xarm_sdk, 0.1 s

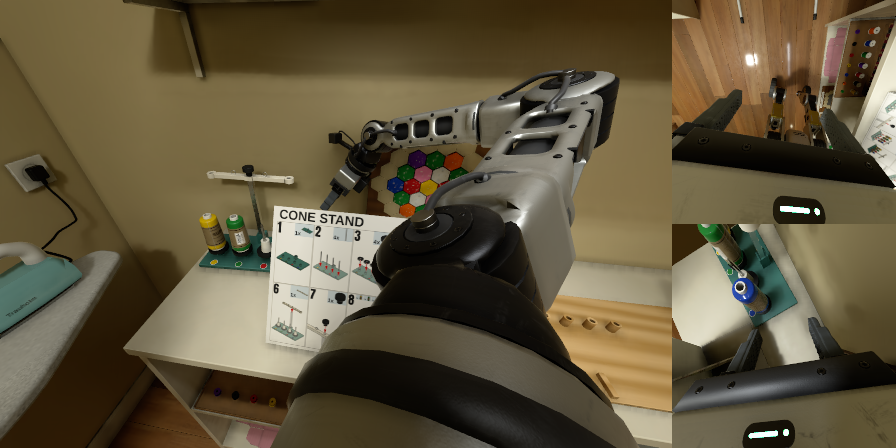R 323 -601 204, 54 0 -84, 1 -100 0, 65. L 341 145 311, 0 0 -100, 0 -100 0, 110. Base. Head -66 35. Camera 76 -80 536, 33 -74 -58, -91 -41 0
right.set_servo_cartesian([322.7, -600.9, 204.4, 179.9, -32.4, 0.6])
right.set_gripper_position(504)
left.set_servo_cartesian([340.8, 145.5, 310.5, -180.0, 0.0, 0.0])
left.set_gripper_position(850)
base.move(0.0, 0.0, 0.0)
head.move(-65.8, 35.5)

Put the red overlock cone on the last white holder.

right.set_servo_cartesian([322.9, -600.9, 204.5, 179.8, -32.4, 0.7])
base.move(-7.2, 0.0, -0.6)
head.move(-65.7, 35.5)
